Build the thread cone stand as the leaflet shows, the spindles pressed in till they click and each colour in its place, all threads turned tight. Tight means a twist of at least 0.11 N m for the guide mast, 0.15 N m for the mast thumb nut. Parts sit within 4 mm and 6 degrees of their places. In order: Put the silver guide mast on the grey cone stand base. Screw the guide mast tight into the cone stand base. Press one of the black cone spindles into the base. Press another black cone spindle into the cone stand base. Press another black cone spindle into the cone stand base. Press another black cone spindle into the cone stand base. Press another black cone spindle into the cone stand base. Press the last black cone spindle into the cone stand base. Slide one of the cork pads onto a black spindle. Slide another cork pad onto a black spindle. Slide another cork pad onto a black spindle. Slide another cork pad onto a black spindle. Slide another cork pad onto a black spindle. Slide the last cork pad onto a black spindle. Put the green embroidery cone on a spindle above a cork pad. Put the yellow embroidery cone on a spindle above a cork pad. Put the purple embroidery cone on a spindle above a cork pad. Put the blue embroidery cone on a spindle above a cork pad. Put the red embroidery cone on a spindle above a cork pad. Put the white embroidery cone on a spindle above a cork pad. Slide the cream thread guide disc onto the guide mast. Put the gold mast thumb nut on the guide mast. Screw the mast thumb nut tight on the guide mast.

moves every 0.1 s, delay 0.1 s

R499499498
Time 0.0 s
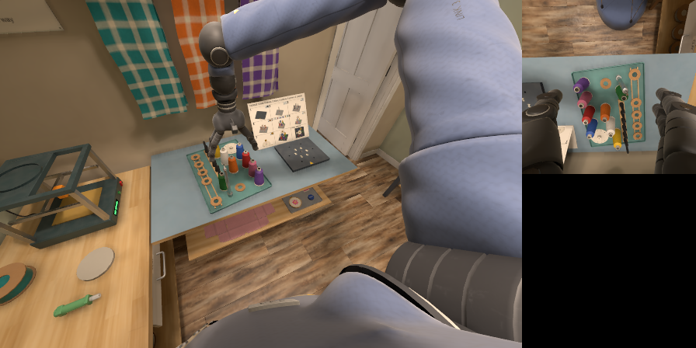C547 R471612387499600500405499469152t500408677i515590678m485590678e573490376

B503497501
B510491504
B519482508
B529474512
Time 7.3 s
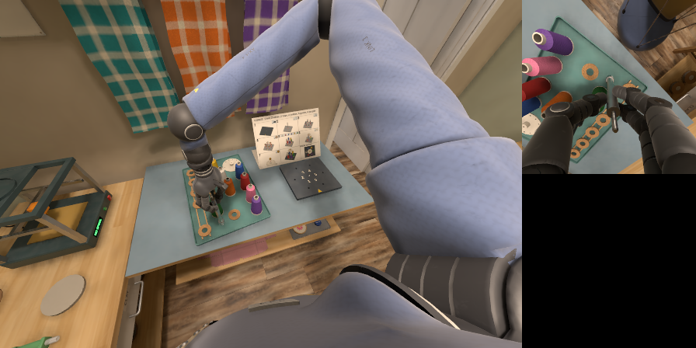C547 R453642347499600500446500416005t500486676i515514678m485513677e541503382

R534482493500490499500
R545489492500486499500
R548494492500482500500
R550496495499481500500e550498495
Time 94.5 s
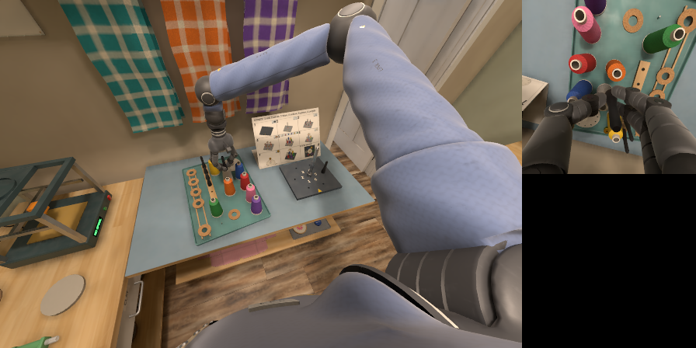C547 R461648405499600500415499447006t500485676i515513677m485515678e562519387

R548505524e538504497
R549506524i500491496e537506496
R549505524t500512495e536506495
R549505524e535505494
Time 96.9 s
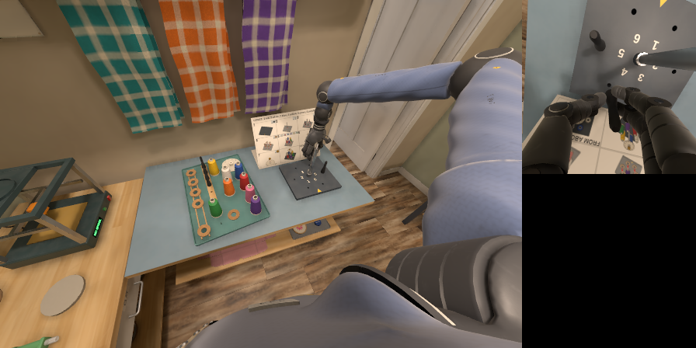C547 R571666441500600500415500447006t500485676i515513677m485515678e634536363

R502511497i500492497
R504523496
R503522497
R501514498
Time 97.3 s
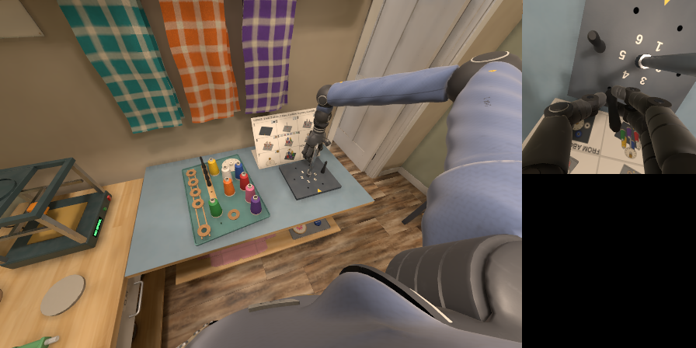C547 R572673440500600499415500447006t500485676i515513677m485515678e634540364

R499510499
R500511499
R500512499
R500511499
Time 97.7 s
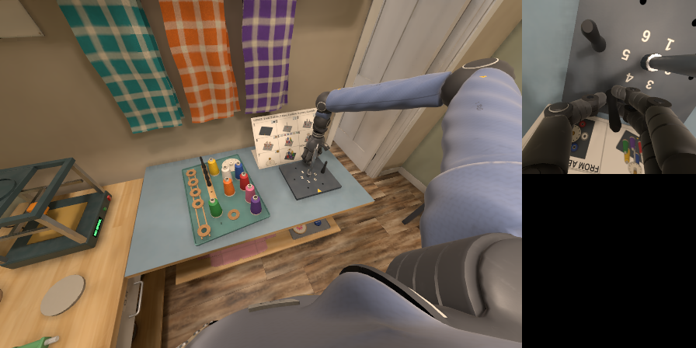C547 R573679441500600500415500447006t500485676i515513677m485514677e633542365

R500510499
R500508499t500516493i500489496m500488496
R500502499t500518492i500487495m500486495
R500496499t500519492e498497501
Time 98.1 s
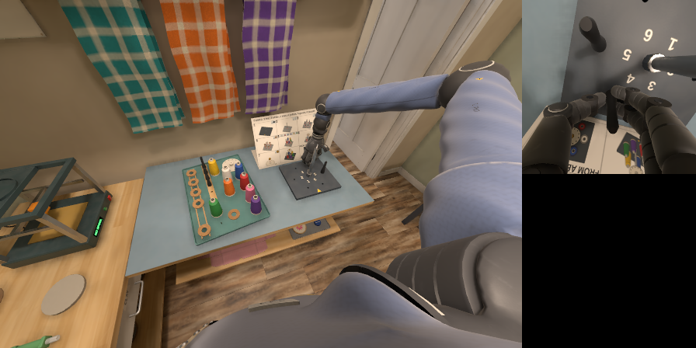C547 R573679442500600500415499447006t500485675i515513677m485514677e633543366

R500495499m500485494
Rt500518492i500486494
Rt500516492i500487494m500485494
Rt500515493i500488495m500487495
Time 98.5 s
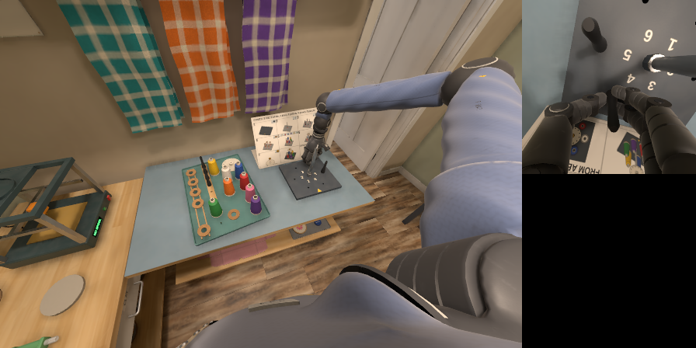C547 R573678440500600500415499447006t500485676i515513677m485515678e633541364

Rt500511495i500491496m500490496
R499495499t500504499i500497499m500497499
Rt500499500i500501500m500501500
R499494499t500498500i500502500m500502500
R499490499t500497500i500503500m500503500
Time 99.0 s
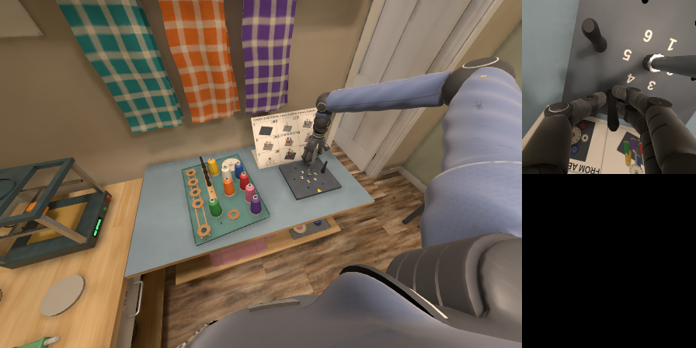C547 R573677440500600500415500447010t500483676i515515678m485517678e633541364

R499477498t500496500i500504500m500504500
R499462498t500495500i500505500
R496450497
R489446495e500479497
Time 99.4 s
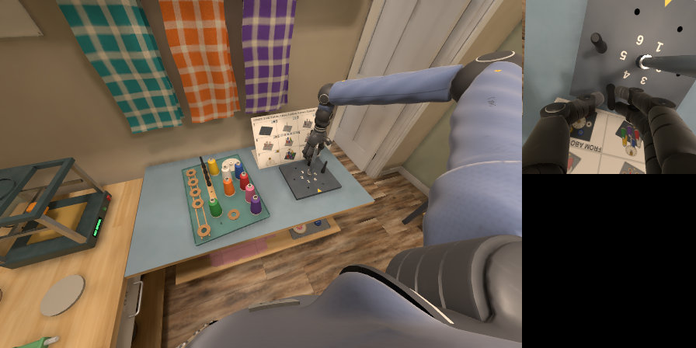C547 R572663440499600500415500447019t500478676i515520678m485520678e636536361

R476451493t500499500m500501500e493479502
R464460490t500499500i500501500m500501500e485482508
R454473487499499499500e479488513
R448483485499498499500t500499500i500501500m500501500e475492516
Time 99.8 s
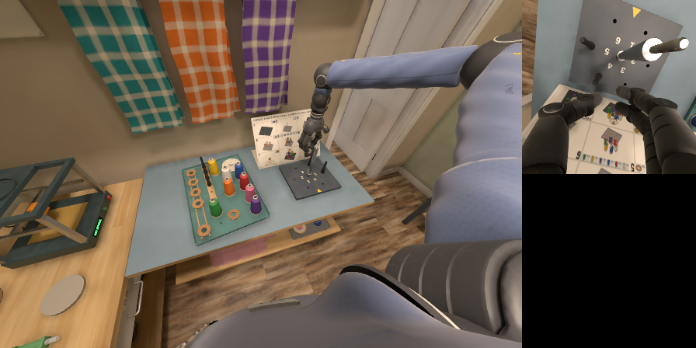C547 R558646437500600501415500447021t500477676i515521678m485521678e631527363

R446493484499497500500e472496518
R445498484e469498519
R445500484500498500500e468500519
R445501485500498500500e466501519
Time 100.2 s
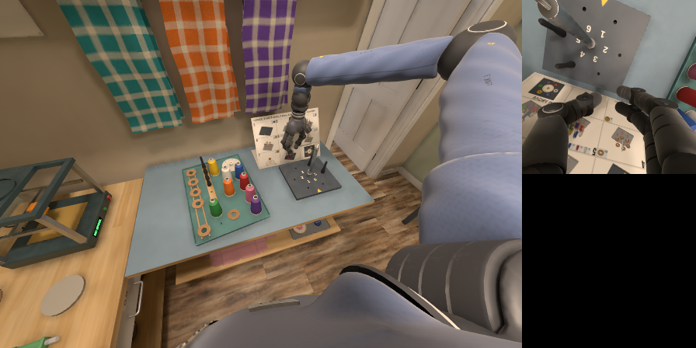C547 R535645431500600500417500444022t500477676i515522678m485522678e619525371

R445501484500498500500e466501518
R445501484500498501500e465502517
R445501485500498501500e461502517
R446501485500498500500e460502516
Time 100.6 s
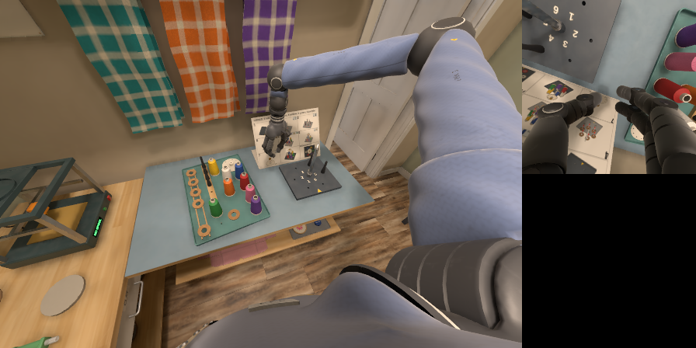C547 R508646424500600500419500441022t500477676i515522678m485522678e602524379

R445501484500498500500e459503515
R445501484500498501500e458505514
R446501484500497501500e459503512
R446502484e456504511
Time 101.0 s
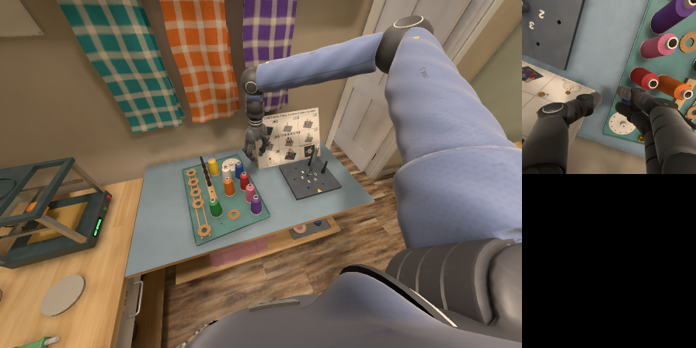C547 R487647418500600500421500439022t500477676i515522678m485522678e584525385

R445502484500498500500e454506510
R445501484500498500500e450497507
R446501485500498501500e448487503
R446500485500498501500e449493502
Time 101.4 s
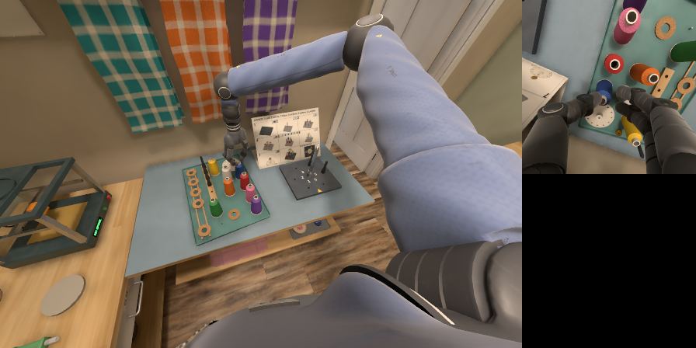C547 R464649412500600500423500436022t500477676i515522678m485522678e562522388

R446501484500498500500e450504502
R446502485501498500500e451508501
R447507485501498501500e451509499
R449510485500498501500e453513498
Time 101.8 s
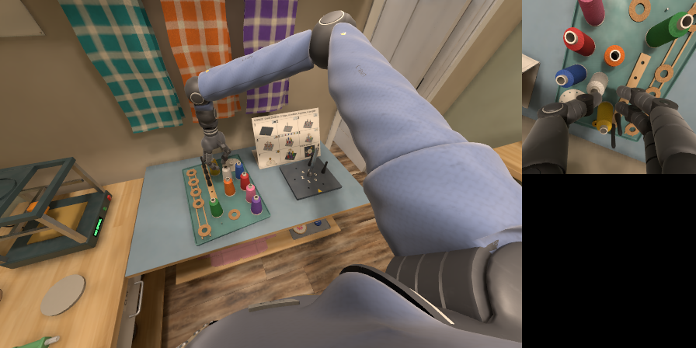C547 R441651406500600500425500434022t500477676i515522678m485522678e539524388

R462516488
R476519492
R490513496
R497503498
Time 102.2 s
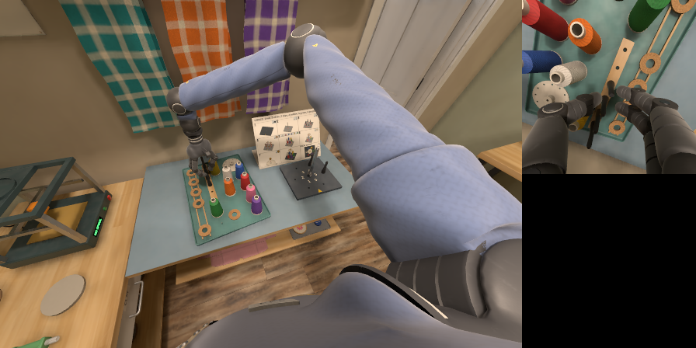C547 R429658403501600499425500433022t500477676i515522678m485522678e528529388

R500499499
hold
hold
hold
R499514500
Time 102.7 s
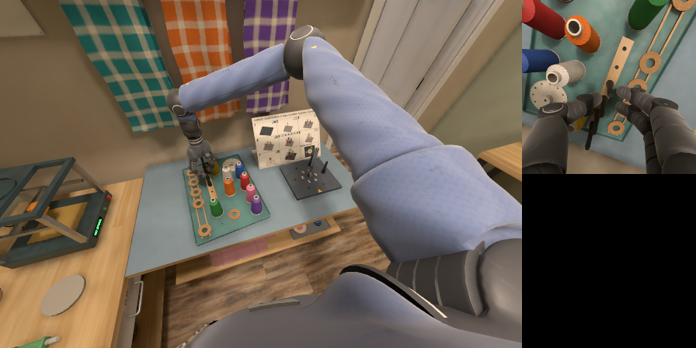C547 R429658403500600499425500433022t500477676i515522678m485522678e528530388

R499530500
R500539499e493526502
R500538499e492524501
R499530499
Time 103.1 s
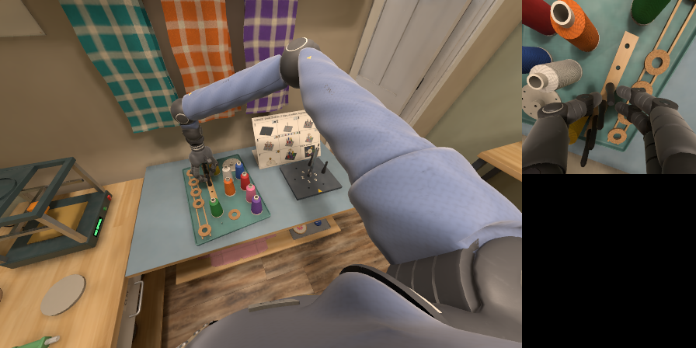C547 R429671403500600499425499433022t500477676i515522678m485522678e526539388

R499521498
R500509499
hold
R500499499
